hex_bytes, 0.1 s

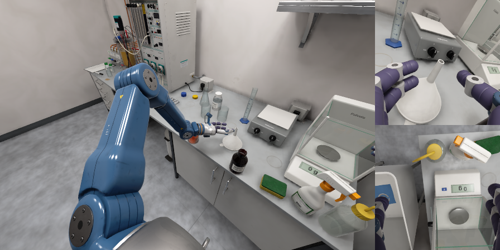R 566 308 184, 1 100 1, -73 0 69, 126, tips 0 -75 146, 12 74 147, -12 74 147. L 203 511 536, 94 23 27, 34 -37 -87, 50, tips 0 34 146, 12 -33 146, -12 -33 146. Camera 645, -1 67 74, 100 1 0

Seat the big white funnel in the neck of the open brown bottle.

8008008008008008000008008008008008008008008008007EC81D7FE83B89B8F59A8800800800800800800800800800
